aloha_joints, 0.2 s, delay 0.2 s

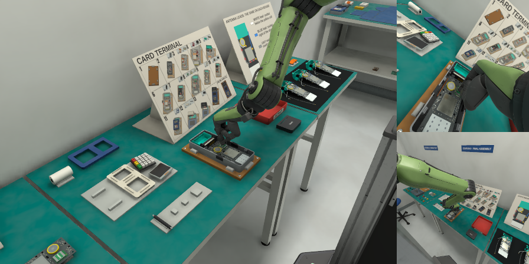R joints -49 50 102 -64 125, 151 -513 865, 2 -1 -100, 2 -100 1, 0, tips 21 44 80, 17 48 125, 6 44 74, -10 40 66. Torso joints 881. Base. Camera 804 -78 1443, -63 -52 -57, -64 77 0
[-0.848, 0.880, 1.785, -1.120, 2.181, 0.00, 0.021, 0.044, 0.080, 0.017, 0.048, 0.125, 0.006, 0.044, 0.074, -0.010, 0.040, 0.066, 0.881, 0.000, 0.000, 0.000]

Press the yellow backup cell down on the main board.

[-0.847, 0.879, 1.781, -1.117, 2.179, 0.00, 0.021, 0.044, 0.080, 0.017, 0.048, 0.124, 0.006, 0.044, 0.074, -0.010, 0.040, 0.066, 0.885, 0.000, 0.000, 0.000]
